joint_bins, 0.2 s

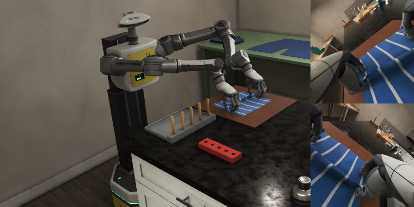R joints 98 20 -87 63 -112 67 -108, 726 99 935, 1 0 -100, 100 -3 1, 40, tips 13 18 134, 24 73 134, 6 76 134, -11 73 131. L joints 88 70 -101 104 57 -44 71, 734 308 935, 2 0 -100, -100 3 -2, 34, tips 14 -25 133, 24 -73 134, 6 -78 135, -11 -75 131. Torso joints 656. Base. Camera 1855 -1336 1791, -71 57 -40, 66 74 -11

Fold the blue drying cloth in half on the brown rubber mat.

128 127 128 126 128 127 126 58 128 128 128 128 128 128 128 127 128 128 128 128 128 127 128 126 129 128 127 45 128 128 128 128 129 128 128 129 128 128 129 128 128 128 128 128
